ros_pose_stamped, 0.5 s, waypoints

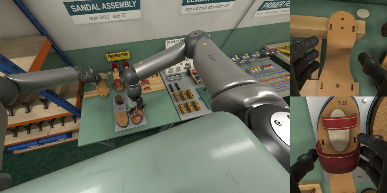R 408 -58 91, 1 3 -100, 9 100 3, 66, tips 0 -42 145, 23 37 146, 0 41 147, -23 36 146. L 776 162 87, 63 -6 -77, -9 -100 0, 64, tips 0 42 145, 23 -40 147, 0 -40 147, -23 -39 147. Base. Head -19 58. Camera 121 -22 711, 50 -17 -85, -33 -94 0
right_pose: {position: {x: 0.4082, y: -0.0578, z: 0.0905}, orientation: {x: 0.047, y: 0.999, z: 0.013, w: 0.003}}
right_gripper: {position: 0.0658}
right_thumb: {thumb_x: 0.0000, thumb_y: -0.0423, thumb_z: 0.1451}
right_index: {index_x: 0.0230, index_y: 0.0369, index_z: 0.1464}
right_middle: {middle_x: 0.0000, middle_y: 0.0413, middle_z: 0.1470}
right_ring: {ring_x: -0.0230, ring_y: 0.0355, ring_z: 0.1461}
left_pose: {position: {x: 0.7757, y: 0.1620, z: 0.0867}, orientation: {x: 0.940, y: -0.044, z: 0.338, w: 0.014}}
left_gripper: {position: 0.0638}
left_thumb: {thumb_x: 0.0000, thumb_y: 0.0415, thumb_z: 0.1450}
left_index: {index_x: 0.0230, index_y: -0.0396, index_z: 0.1466}
left_middle: {middle_x: 0.0000, middle_y: -0.0400, middle_z: 0.1470}
left_ring: {ring_x: -0.0230, ring_y: -0.0395, ring_z: 0.1469}
base: {forward: 0.0000, left: 0.0000, turn_left: 0.000}
head: {pan: -0.334, tilt: 1.013}

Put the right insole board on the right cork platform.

right_pose: {position: {x: 0.4084, y: -0.0559, z: 0.0728}, orientation: {x: 0.040, y: 0.999, z: 0.006, w: 0.014}}
right_gripper: {position: 0.0504}
right_thumb: {thumb_x: 0.0000, thumb_y: -0.0403, thumb_z: 0.1450}
right_index: {index_x: 0.0230, index_y: 0.0375, index_z: 0.1464}
right_middle: {middle_x: 0.0000, middle_y: 0.0365, middle_z: 0.1467}
right_ring: {ring_x: -0.0230, ring_y: 0.0362, ring_z: 0.1461}
left_pose: {position: {x: 0.7771, y: 0.1608, z: 0.0487}, orientation: {x: 0.941, y: -0.044, z: 0.336, w: 0.014}}
left_gripper: {position: 0.0643}
left_thumb: {thumb_x: 0.0000, thumb_y: 0.0413, thumb_z: 0.1450}
left_index: {index_x: 0.0230, index_y: -0.0394, index_z: 0.1466}
left_middle: {middle_x: 0.0000, middle_y: -0.0397, middle_z: 0.1470}
left_ring: {ring_x: -0.0230, ring_y: -0.0396, ring_z: 0.1469}
base: {forward: -0.0001, left: -0.0001, turn_left: 0.000}
